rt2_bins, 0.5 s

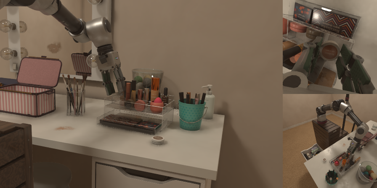R 435 679 133, 31 0 -95, -95 10 -31, 41. Camera 866 -320 346, -30 93 -21, 95 32 5

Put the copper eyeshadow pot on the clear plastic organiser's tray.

0 128 129 118 128 128 128 174
